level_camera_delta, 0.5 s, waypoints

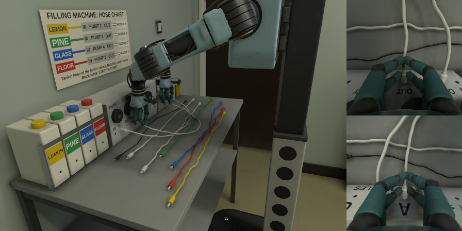R -54 442 1350, 2 100 -1, -36 0 -93, 0, tips 19 0 130, 19 8 131, -19 12 130, -19 -11 130. L -177 445 1063, -5 100 2, -40 0 -92, 0, tips 19 4 131, 19 -6 132, -19 -12 131, -19 11 130. Base. Camera 501, -2 37 93, 100 5 0

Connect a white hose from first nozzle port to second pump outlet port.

R497500501500500501501t500527480i500459465m500460469r500540468 L495499502501500501500t500470478i500542463m500542467r500460468 B500500500
